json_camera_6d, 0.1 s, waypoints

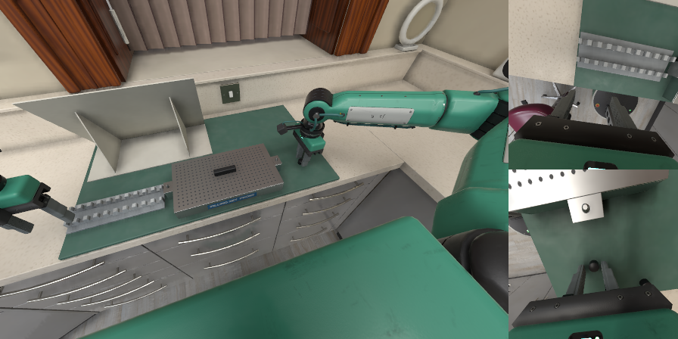R 169 -38 644, 0 63 78, -31 -74 60, 31. L -448 113 392, 0 63 78, 95 -24 20, 68. Base. Camera 509, 0 -63 -77
{"right": {"position": [0.169, -0.038, 0.644], "rotation": [-0.950, 0.243, -0.198, -0.313, -0.738, 0.598], "gripper": 0.031}, "left": {"position": [-0.448, 0.113, 0.392], "rotation": [-0.310, -0.738, 0.599, 0.951, -0.238, 0.199], "gripper": 0.068}, "base": [0.000, 0.000, 0.000]}

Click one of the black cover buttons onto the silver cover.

{"right": {"position": [0.169, -0.033, 0.650], "rotation": [-0.950, 0.246, -0.194, -0.313, -0.741, 0.594], "gripper": 0.031}, "left": {"position": [-0.448, 0.113, 0.392], "rotation": [-0.310, -0.741, 0.596, 0.951, -0.238, 0.199], "gripper": 0.068}, "base": [0.000, 0.000, 0.000]}
